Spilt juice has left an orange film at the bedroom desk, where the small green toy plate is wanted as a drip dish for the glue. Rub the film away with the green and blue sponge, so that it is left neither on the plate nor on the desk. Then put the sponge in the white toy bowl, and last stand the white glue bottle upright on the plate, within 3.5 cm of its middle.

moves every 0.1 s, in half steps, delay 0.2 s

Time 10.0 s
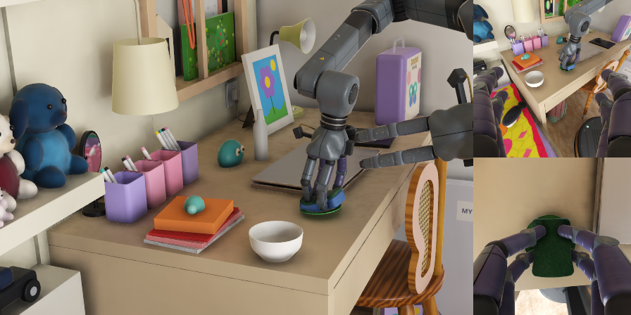C518 R545655637486599508549500587018t522481675i522519675m478529677r478471677e604548716 L569589529458536583589502545151t522588676i522412676m478412676r478588676e677634489

R525474487501500502500m500497499
R517448489506502510500m500498499
R524434485509502514500
R537436479510500515500r500506499
R555456467510500515500e482460490
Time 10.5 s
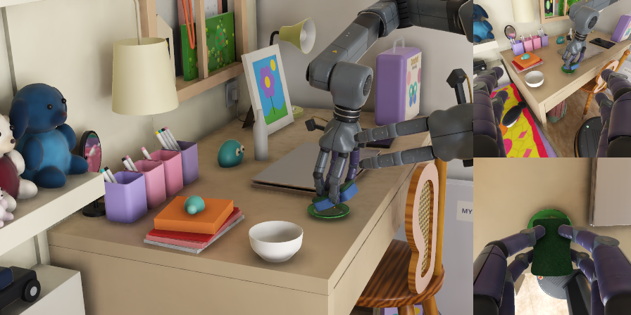C518 R551648634484598509550500587020t522481676i522519676m478530677r478469677e607553719 L569589529458536583589502545151t522588676i522412676m478412676r478588676e677634489

R572478457507500512500e453404466
R569492459507500507500e444400457
R551494468503500505500m500494499e457430458
R527496483501500502500e478468481
Re495494496
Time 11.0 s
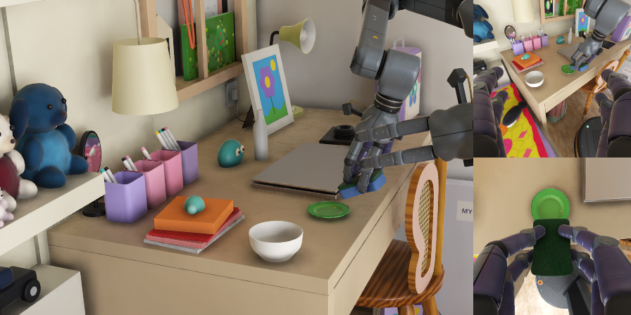C518 R567639625472595516550500587020t522480676i522519676m478531677r478468677e601541713 L569589529458536583589502545151t522588676i522412676m478412676r478588676e677633489

R501500502m500494499
hold
hold
R493500504497500499500
R489502509493498497500
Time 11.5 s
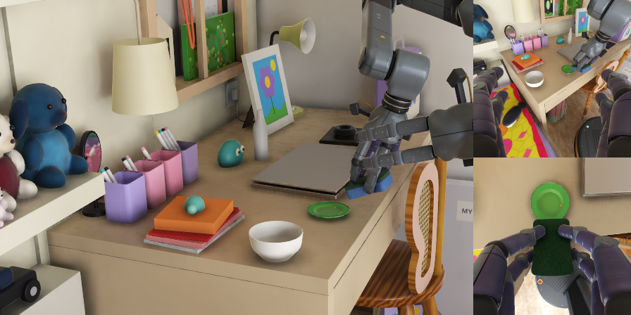C518 R569639623472595516550500587020t522480676i522519676m478531677r478468677e598537710 L569589529458536583589502545151t522588676i522412676m478412676r478588676e677634489

R489502512491498496500e551588543
R490502511492500498500e556610543
R489500505492500498500e556626529
R488500503492498498500e560624516
R488502507493498500500e564622504
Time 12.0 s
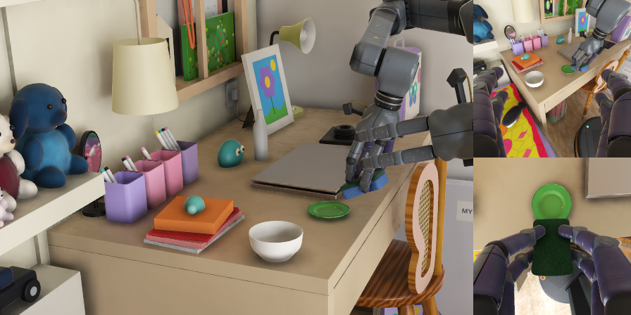C518 R566639625474596509549505587020t522480676i522519676m478531677r478468677e608555719 L569589530458536583589502545151t522588676i522412676m478412676r478588676e677634489

R490504514494500499500e565618494
R491504513493500497500e554584492
R490504511493500497500e535540495
R489502509493500497500
R488502510492500498500
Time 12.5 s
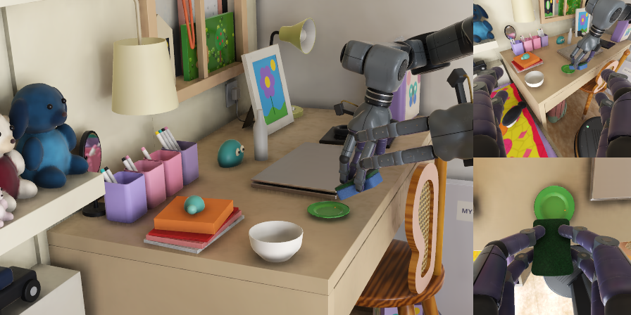C518 R563640627477597501548510587020t522480676i522519676m478531677r478468677e625587720 L569589529458536583589502545151t522588676i522412676m478412676r478588676e677634489

R476506518484498494500
R464510530475496490500
R460516535469496489500
R461526532472498489500
R473542522477496491500
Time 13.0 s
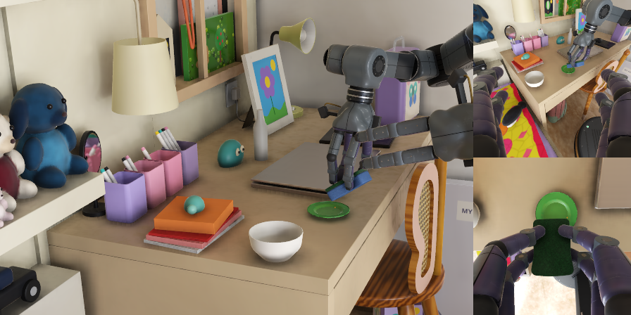C518 R557642632483597485547521585020t522480676i522519676m478531677r478468677e637595719 L569589529458536583589502545151t522588676i522412676m478412676r478588676e677634489

R487552513484496494500
R493538511492498495500
R494514513
R507502503
R520502490
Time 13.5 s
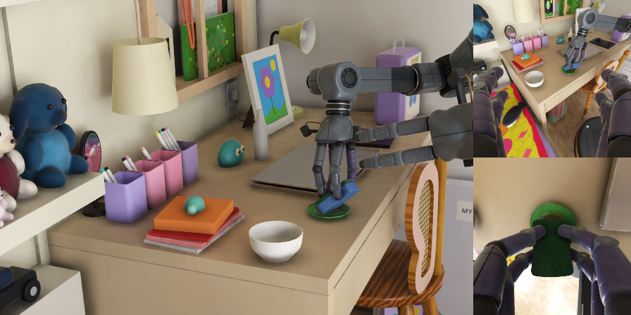C518 R552651637491595469547531583020t522480676i522519676m478531677r478468677e644601716 L569589529458536583589502545151t522588676i522412676m478412676r478588676e677634489

R511502491
R493498497
R491476496509502504500
R501452490517504508500
R512444481524506511500
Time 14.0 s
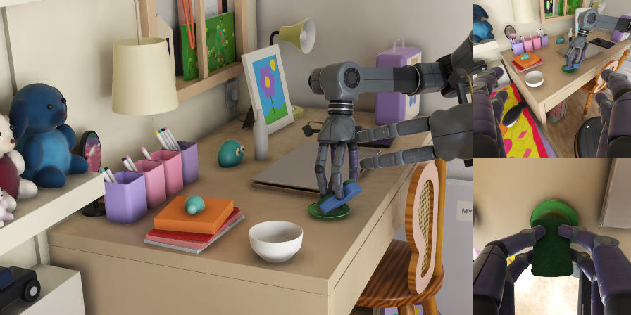C518 R553651636491595470547531583019t522480676i522519676m478531677r478468677e645601716 L569589529458536583589502545151t522588676i522412676m478412676r478588676e677634489

R523448473526506512500
R536468468528504511500
R544488465527502509500e437458505
R538498471521502508500e442466499
R528498480516502506500e451470498
